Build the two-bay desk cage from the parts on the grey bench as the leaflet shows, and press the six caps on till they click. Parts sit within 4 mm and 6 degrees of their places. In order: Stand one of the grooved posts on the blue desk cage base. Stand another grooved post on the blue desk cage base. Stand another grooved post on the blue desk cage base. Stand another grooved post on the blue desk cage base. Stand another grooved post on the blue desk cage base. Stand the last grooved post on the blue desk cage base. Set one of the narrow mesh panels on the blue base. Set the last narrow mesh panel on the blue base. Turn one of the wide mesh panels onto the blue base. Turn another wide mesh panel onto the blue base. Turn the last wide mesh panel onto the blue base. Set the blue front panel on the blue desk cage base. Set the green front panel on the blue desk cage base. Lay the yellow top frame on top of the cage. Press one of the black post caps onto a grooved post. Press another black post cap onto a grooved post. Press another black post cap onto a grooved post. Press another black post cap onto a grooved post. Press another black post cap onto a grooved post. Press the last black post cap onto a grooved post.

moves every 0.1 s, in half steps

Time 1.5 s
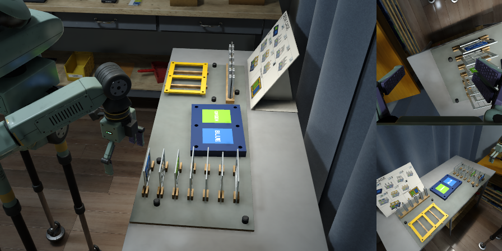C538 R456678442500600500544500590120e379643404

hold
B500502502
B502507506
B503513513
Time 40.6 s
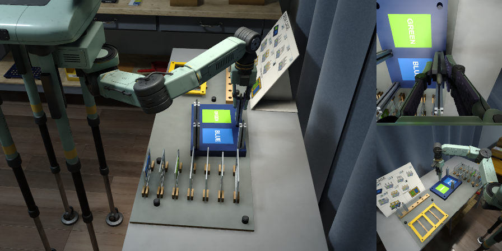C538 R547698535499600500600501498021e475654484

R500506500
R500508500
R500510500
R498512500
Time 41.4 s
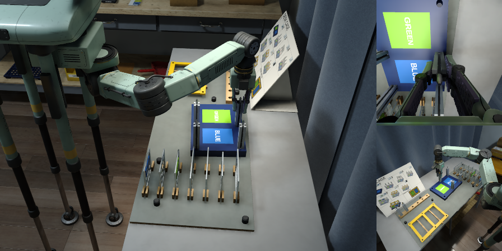C538 R547702535500600500600500498021e474656483

R500510500
R500510500
R500508500500500500516
R500504500
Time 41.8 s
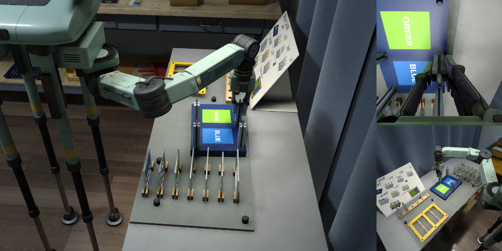C538 R547704535500600500600500498021e474657483

hold
hold
hold
hold
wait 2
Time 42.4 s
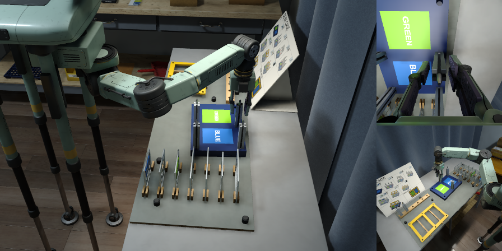C538 R547704535500600500600500498038e474657482

R500484502
R500464506
R500446526
R502436548500502500500
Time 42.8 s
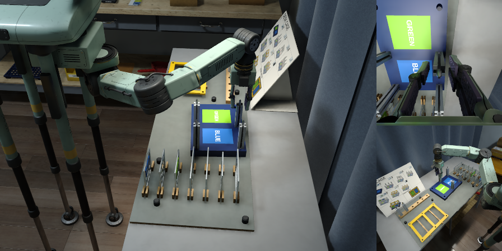C538 R547699536500600500600500498038e475654485

R502444574
R502458594500502500500
R503474604
R503486606500502500500
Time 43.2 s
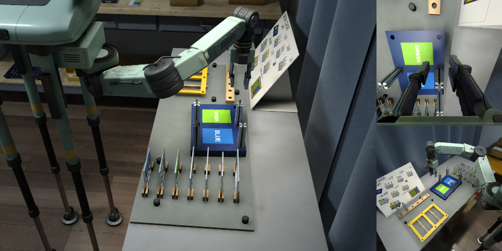C538 R548688557500600500600500496038e484647496

R503496608500502500500
R503502608
R503504606500502500500
R501504610
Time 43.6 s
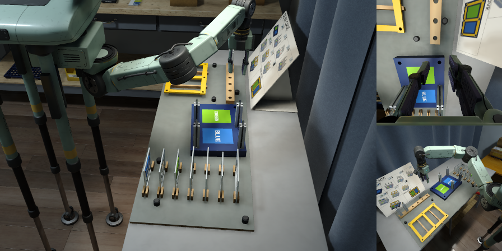C538 R548687580500600499600500495038e494645511

R501506610502502498500
R503506610502502498500
R503506608
R503508610500502500500
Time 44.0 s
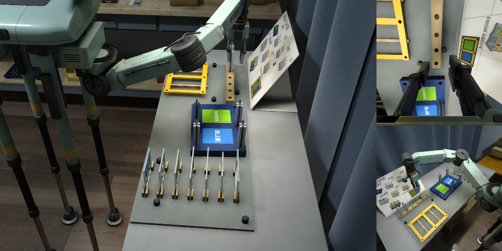C538 R549689605500600500600500493038e502645530

R503510608
R503514608502502498500
R503520604
R502526596
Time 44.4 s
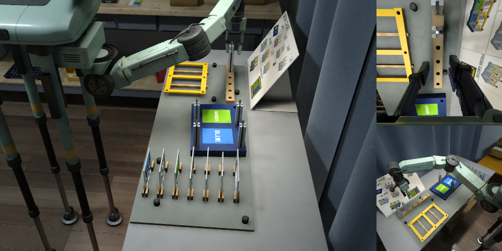C538 R549692629500600500600500492038e506647552

R502534576
R502542554
R502548524500502500500
R501550508
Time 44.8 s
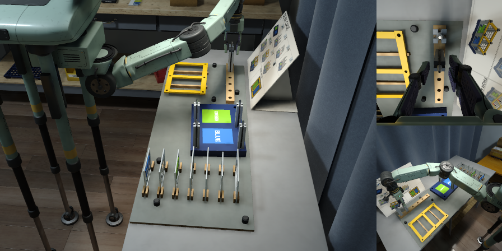C538 R549699641500600499600500492038e507652563

R502540500
R500526498502500498500
R500510500
R500502500
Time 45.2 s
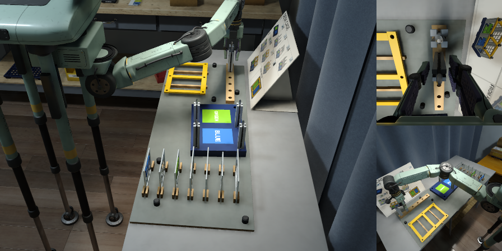C538 R550707641500600500600499491038e508655561

hold
hold
R500502500500500500474
hold
R500502500
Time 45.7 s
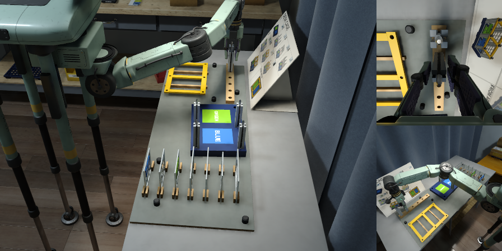C538 R550707641501600500600499491028e508655561

hold
hold
hold
hold
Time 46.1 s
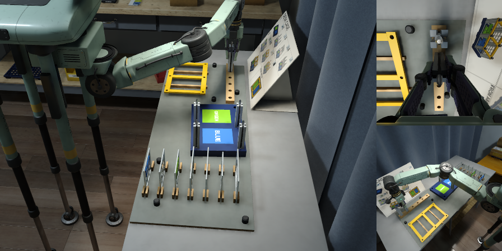C538 R550707641501600500600499491022e508655561

hold
R500486500
R500472500
R500466500
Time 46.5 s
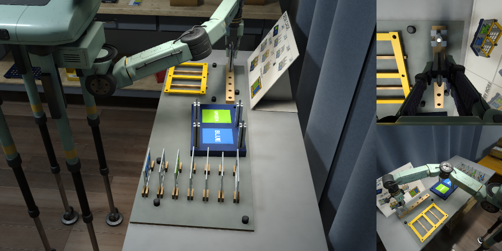C538 R550703641500600500600500491021e507654562

R500466500
R500478500
hold
hold
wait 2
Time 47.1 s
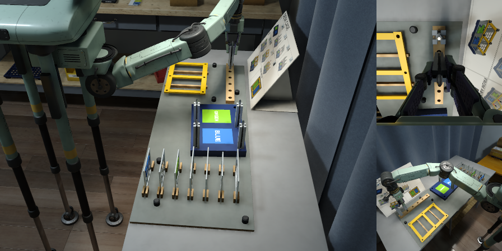C538 R550699641500600500600500491021e507652563

R495494486
R486490471
R474488450500498500500
R462488431500498502500
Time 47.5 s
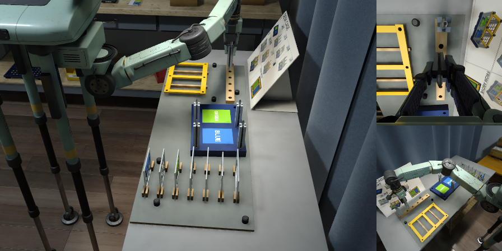C538 R546698635501600500600499492021e506650554

R455490417500498502500
R450492410500498502500
R448494406e483506397
R450496408498498504500e482516405
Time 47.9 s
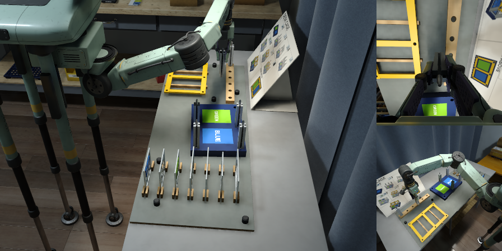C538 R536696616502600501600499493021e503648532

R452498408e474508410
R450496408498498502500
R450496408498496502500
R450498408
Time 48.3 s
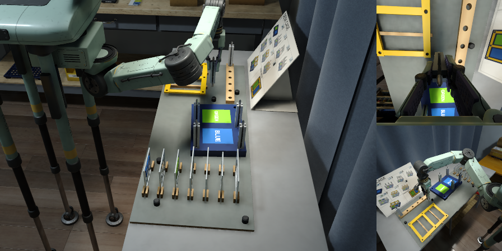C538 R525695595501600500600499495021e495648511

R450498408500498502500
R450498408500498502500
R455500415
R462504427498498502500e443504441
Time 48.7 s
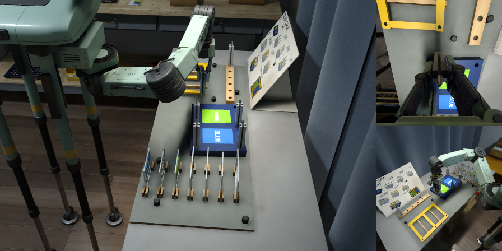C538 R514695575501600501600499496021e482651492

R469506444e450498456
R477506460e465504469
R488510477e480506482
R497512492
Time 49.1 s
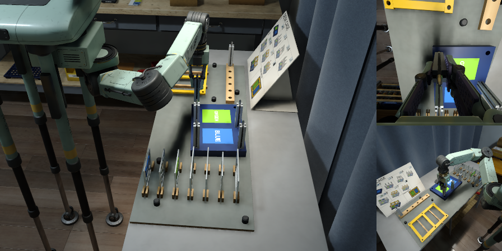C538 R509697566500600500600500497021e474652484

R500508498
hold
hold
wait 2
R500502500500498500500
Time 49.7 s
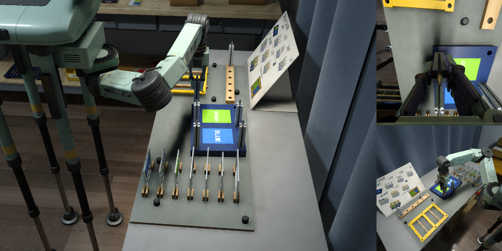C538 R509698566500600500600500497021e474652484

R500506502
R500508502
R500510500500500498500
R500510500
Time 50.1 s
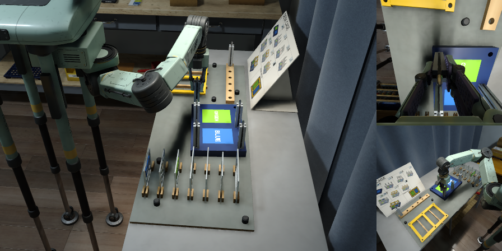C538 R509700566501600500600499498021e474653484

R500510500
R500510500
R500510500
R500510500
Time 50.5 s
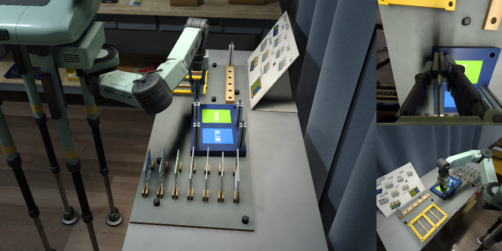C538 R509702566501600500600499498021e474654484

R500510500
R500510500
R500510500500500500516
hold
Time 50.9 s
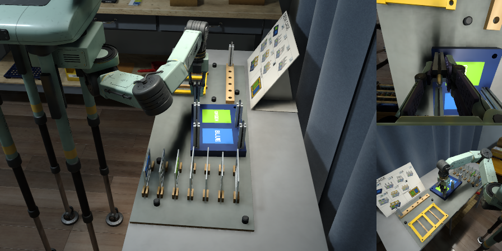C538 R509705566501600500600499498022e474655483

hold
hold
hold
hold
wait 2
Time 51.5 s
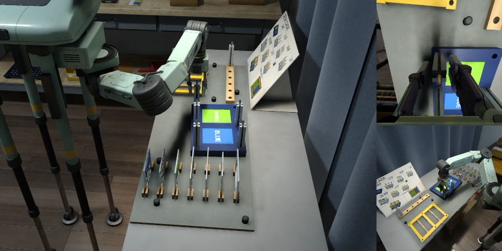C538 R509705566501600500600499498038e474655483

R500484500
R500468500
R500456502
R503450508
